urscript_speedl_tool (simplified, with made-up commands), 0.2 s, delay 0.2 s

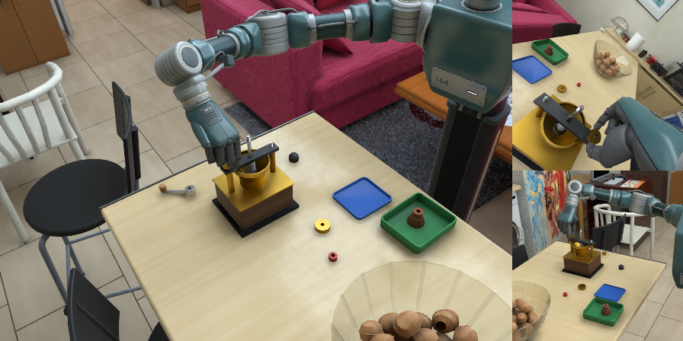R -103 626 720, 1 100 0, 62 -1 -79, 13, tips 15 27 124, 15 66 126, 6 44 74, -10 40 66, -21 39 60. Camera 796, -5 67 74, 100 7 0

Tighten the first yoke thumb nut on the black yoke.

speedl(in_tool([0.000, -0.002, 0.002, 0.00, 0.00, 1.28]), a=5)
rq_move(255)
set_thumb([0.007, 0.059, -0.015])
set_index([0.010, -0.056, -0.020])
set_middle([0.001, -0.002, -0.016])
set_ring([0.000, 0.000, -0.013])
set_little([0.004, 0.001, -0.011])
